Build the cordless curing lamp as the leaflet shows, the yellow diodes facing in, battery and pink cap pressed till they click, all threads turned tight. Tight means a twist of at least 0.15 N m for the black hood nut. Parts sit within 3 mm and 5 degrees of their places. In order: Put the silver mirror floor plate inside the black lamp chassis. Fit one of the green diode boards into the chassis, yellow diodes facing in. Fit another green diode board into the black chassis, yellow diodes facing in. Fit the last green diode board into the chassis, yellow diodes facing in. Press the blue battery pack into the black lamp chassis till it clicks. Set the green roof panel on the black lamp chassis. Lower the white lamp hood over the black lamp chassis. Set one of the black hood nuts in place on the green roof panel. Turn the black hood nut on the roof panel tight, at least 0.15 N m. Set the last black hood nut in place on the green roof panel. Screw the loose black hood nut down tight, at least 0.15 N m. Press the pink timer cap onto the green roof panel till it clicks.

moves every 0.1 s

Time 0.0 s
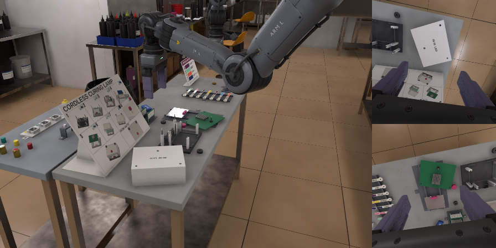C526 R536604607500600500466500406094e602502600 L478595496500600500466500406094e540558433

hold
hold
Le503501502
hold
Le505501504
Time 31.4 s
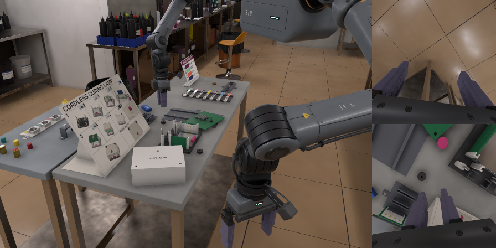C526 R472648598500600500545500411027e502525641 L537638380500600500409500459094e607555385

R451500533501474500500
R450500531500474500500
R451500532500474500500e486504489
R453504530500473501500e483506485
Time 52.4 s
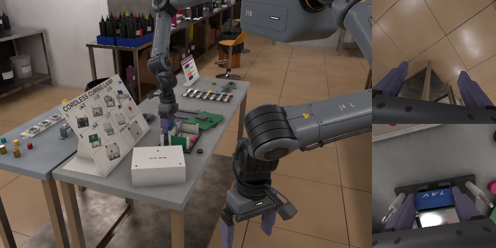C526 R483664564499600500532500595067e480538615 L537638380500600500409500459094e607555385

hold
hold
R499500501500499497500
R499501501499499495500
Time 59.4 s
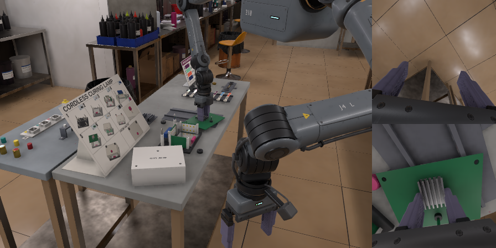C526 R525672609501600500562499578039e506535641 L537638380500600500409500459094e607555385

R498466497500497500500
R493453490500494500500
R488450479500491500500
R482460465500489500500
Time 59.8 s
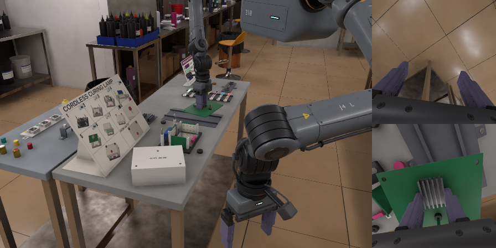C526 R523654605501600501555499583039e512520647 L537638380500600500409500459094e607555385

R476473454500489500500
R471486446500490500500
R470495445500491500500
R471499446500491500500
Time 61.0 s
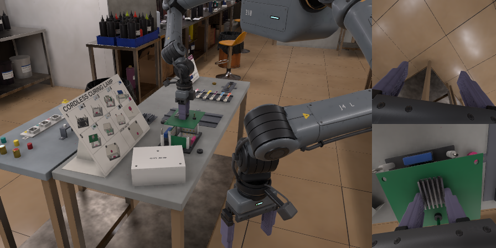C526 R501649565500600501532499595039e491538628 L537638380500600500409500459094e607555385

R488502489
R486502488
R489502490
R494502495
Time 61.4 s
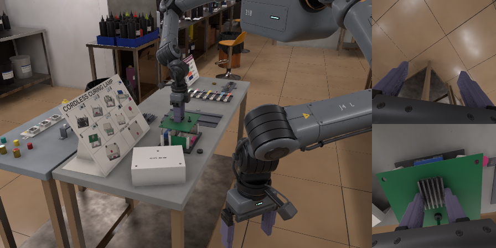C526 R495650560500600501532499595039e488540624 L537638380500600500409500459094e607555385

R498502499
R500503500
R501503500
R500503500
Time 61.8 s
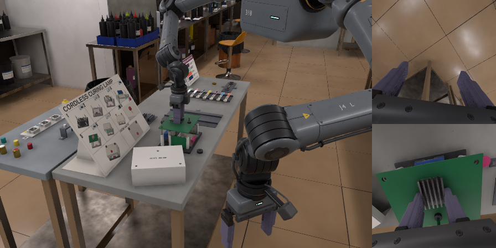C526 R495652560500600501532499595039e488541623 L537638380500600500409500459094e607555385

R500502500
R500501500
hold
hold
R500504501
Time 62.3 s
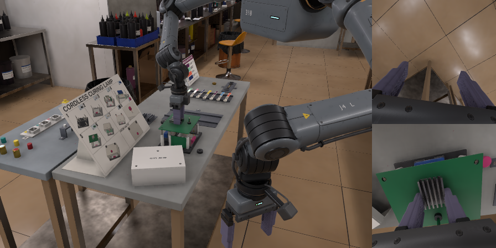C526 R495652560500600501532499595039e488542623 L537638380500600500409500459094e607555385

R500509501
R500511500
R500511500
R500510500
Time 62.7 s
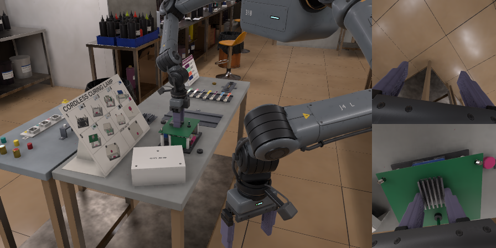C526 R495657561500600501532499595039e488544622 L537638380500600500409500459094e607555385

R500507500
R500504500
R500501500
hold
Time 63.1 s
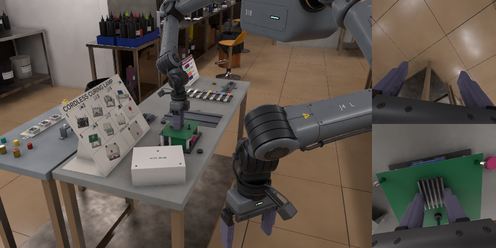C526 R495659560500600501532499595039e488545621 L537638380500600500409500459094e607555385

hold
R500500500500500500500
hold
hold
hold
R500500500500500500514
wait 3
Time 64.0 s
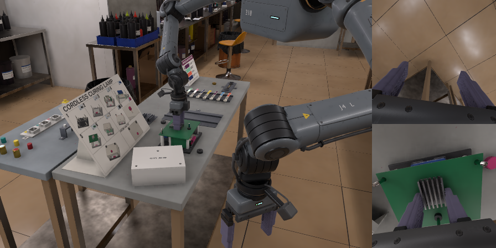C526 R495659560500600500532499595049e488545621 L537638380500600500409500459094e607555385

hold
hold
R499494499500499501500 L499501505500498500460
R498481497500498501500 L495502518500495500460e496498498
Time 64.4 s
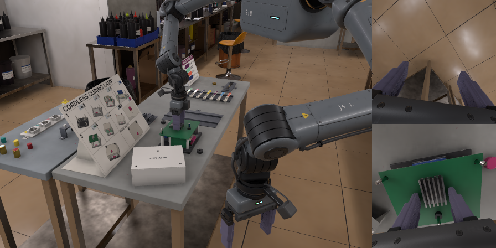C526 R495657560500600500531500595053e488544621 L537638381500600500410500456094e607555386

R492473490500497500487 L491503533500491500460e491496497
R480476474500494500500 L487504544500487500500e486498498
R471483459500492500500 L486506552500485500500e480501499
R468492453500491500500 L486506554500484500460e474501500
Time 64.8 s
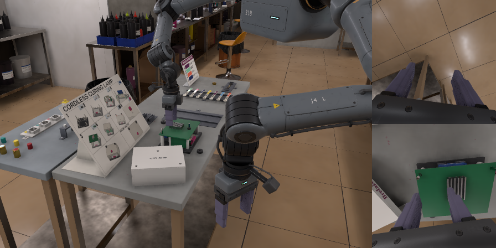C526 R486648547499600500522500598042e482543615 L531641402500600500420500439063e601555385

R466498452500492500500 L485505556501484500470e469500501
R466500451500492500500 L485505556501484500500e464500503
R465500451500492500500 L485506556500484500500e459500505
R466500451500492500500 L486506556500483500500e455499508
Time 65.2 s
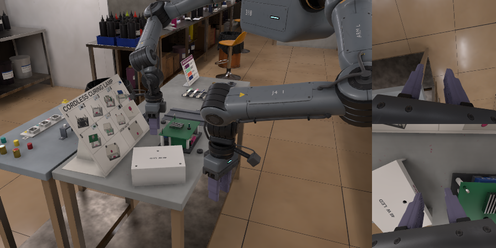C526 R470648526500600500509500600040e474546594 L525643427500600500438499422040e585555386

R466500452500492500500 L486506556501483500500e452497511
R466499451500492500500 L486506555501484500500e448495516
R466499453500493500500 L486505555500484499500e445494521
R467500454500493500500 L486505556500483499500e447496528
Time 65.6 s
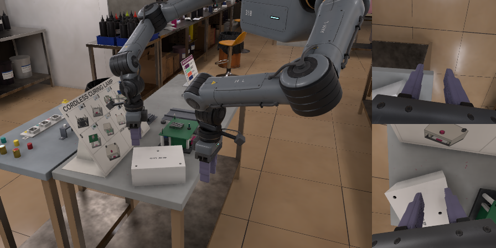C526 R455648505501600500497500600040e470546571 L519646451500600500459500409040e562553394

R472504461500493501500 L485506556501483500500e452499533
R482512475499495501500 L486506555501484500500e455500537
R491516489500497501500 L487506556500484500500e460504542
R496510498 L486506557500483500500e469511546
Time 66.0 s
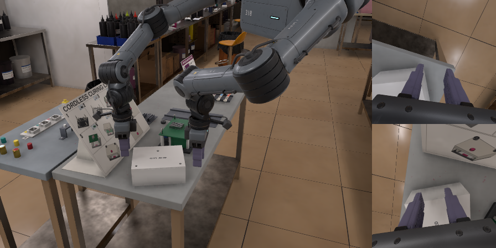C526 R448652495500600500490500600040e472547554 L514648473500600500480500402040e543553411

L486506555500484500500e476515548
L486505553500485500500e481514547
L488505547501486500500e486511542
L491508533500489500500
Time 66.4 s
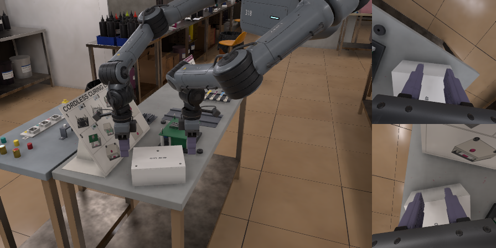C526 R448653495500600500490499600040e473547554 L507651498500600500505500400040e534559431

L495509518500493501500
L498505507
L500501501500499500500
R500500500
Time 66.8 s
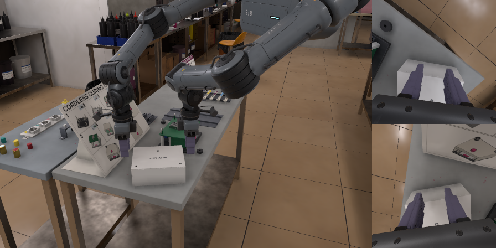C526 R448653495500600500490500600040e473547554 L507653501500600500510500401040e533561437

hold
hold
R501509500 L499509499
R502519501500500499500 L498518499500501500500
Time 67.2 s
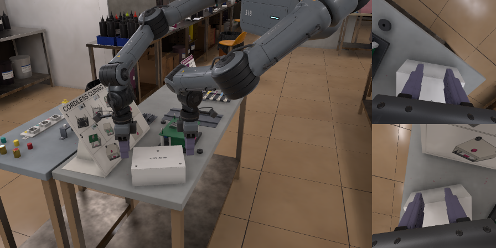C526 R448655495500600500491500600040e473548554 L506656501500600500510500400040e533561437

R503525501 L499524500
R502526501 L499525500
R501522500 L499522499
R501516500 L498517499
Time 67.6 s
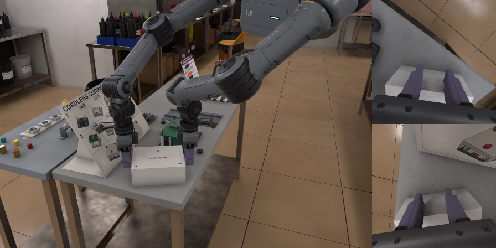C526 R449666495501600500490500600040e477554549 L506666501500600500509500400040e535565440

R503509500 L496509500
R505504501 L494503500
R507501501 L493500499
R507500500 L493500499
